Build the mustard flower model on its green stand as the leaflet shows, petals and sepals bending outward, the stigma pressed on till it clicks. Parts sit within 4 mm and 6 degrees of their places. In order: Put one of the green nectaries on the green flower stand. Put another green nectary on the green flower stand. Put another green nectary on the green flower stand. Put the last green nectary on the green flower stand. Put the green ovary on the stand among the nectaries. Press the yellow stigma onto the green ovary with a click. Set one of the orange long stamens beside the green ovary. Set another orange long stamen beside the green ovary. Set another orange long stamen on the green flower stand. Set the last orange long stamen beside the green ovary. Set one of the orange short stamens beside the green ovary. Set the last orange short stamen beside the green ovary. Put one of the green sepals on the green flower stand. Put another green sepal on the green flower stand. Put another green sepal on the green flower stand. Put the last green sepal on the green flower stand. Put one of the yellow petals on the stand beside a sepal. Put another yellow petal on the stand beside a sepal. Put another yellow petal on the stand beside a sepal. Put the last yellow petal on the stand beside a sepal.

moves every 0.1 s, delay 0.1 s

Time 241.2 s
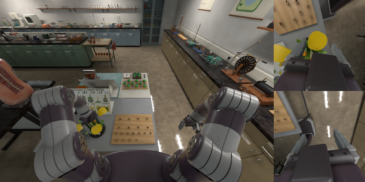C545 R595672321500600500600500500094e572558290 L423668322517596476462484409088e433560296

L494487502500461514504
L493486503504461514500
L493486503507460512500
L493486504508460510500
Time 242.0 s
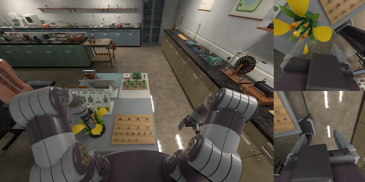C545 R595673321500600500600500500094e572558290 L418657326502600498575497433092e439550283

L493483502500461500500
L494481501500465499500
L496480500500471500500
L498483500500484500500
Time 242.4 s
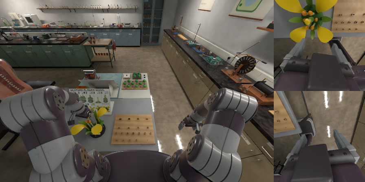C545 R595673321500600500600500500094e572558290 L415650327501600500599499485092e441548280

L499489500500495500500
L499494499
L500498499
hold
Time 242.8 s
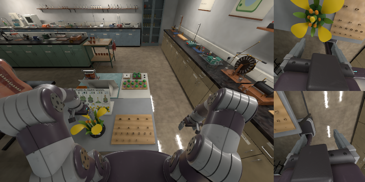C545 R595673321500600500600500500094e571558290 L415645327500600500600500500092e442546278

hold
hold
hold
hold
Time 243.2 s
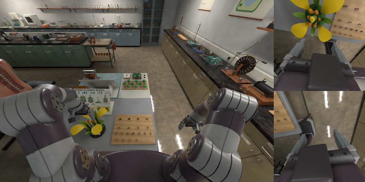C545 R595673321500600500600500500094e572558290 L415645327500600500600500500092e442546278

hold
hold
hold
hold
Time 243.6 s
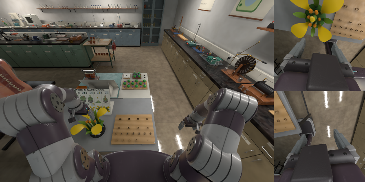C545 R595673321500600500600500500094e572558290 L415645327500600500600500500092e442546278

done
